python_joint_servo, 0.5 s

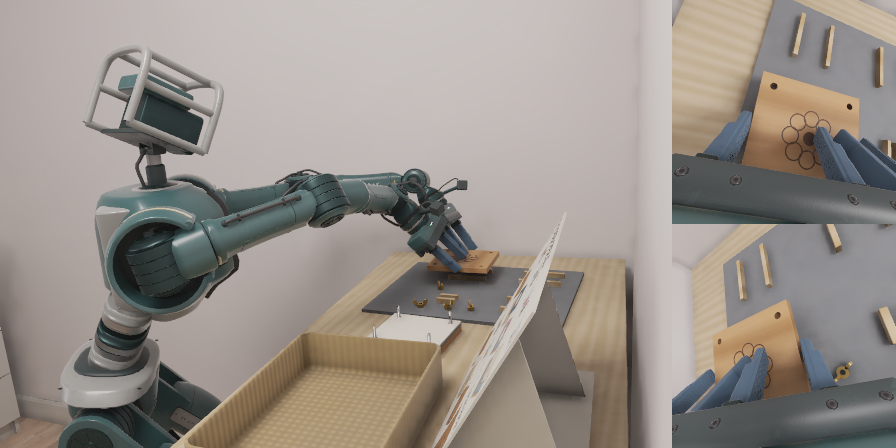R joints 103 -15 -118 47 -102 65 113, 658 72 65, 66 -14 -74, -55 -76 -34, 39. L joints 89 27 -86 53 -81 56 -10, 708 149 66, 45 -42 -79, -56 -82 12, 73. Torso joints 246. Base. Camera 225 -1266 493, 12 97 -22, 99 -14 -9
right.servo_j([1.795, -0.266, -2.065, 0.819, -1.780, 1.136, 1.970])
right.gripper.move(0.039)
left.servo_j([1.554, 0.463, -1.496, 0.917, -1.405, 0.984, -0.167])
left.gripper.move(0.073)
torso.move(0.246)
base.move(0.000, 0.000, 0.000)

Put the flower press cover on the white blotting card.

right.servo_j([1.837, -0.215, -2.055, 0.942, -1.797, 1.111, 2.019])
right.gripper.move(0.036)
left.servo_j([1.567, 0.512, -1.507, 1.034, -1.420, 0.972, -0.068])
left.gripper.move(0.070)
